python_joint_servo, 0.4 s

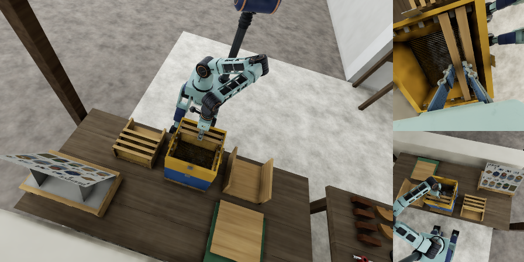R joints -71 56 -92 107 -124 -82 56, 462 100 328, 0 0 -100, -100 0 0, 25. Torso joints 361. Base. Camera 1046 104 1228, -55 -3 -83, -28 95 15
arm.servo_j([-1.245, 0.970, -1.599, 1.870, -2.157, -1.430, 0.982])
arm.gripper.move(0.025)
torso.move(0.361)
base.move(0.000, 0.000, 0.000)

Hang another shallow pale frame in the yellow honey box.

arm.servo_j([-1.224, 0.920, -1.677, 1.810, -2.227, -1.514, 0.970])
torso.move(0.362)
